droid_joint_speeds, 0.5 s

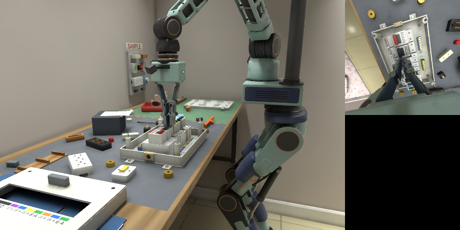R joints -68 40 -10 91 9 49 145, 292 479 884, -1 1 -100, 100 -1 -1, 7. Torso joints 339. Base. Camera -7 1226 1093, 35 -91 -23, -93 -36 -2

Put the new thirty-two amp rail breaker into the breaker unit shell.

[0.01, 0.06, 0.01, -0.01, 0.01, -0.05, -0.01, 1.00, -0.001, 0.000, 0.000, 0.000]
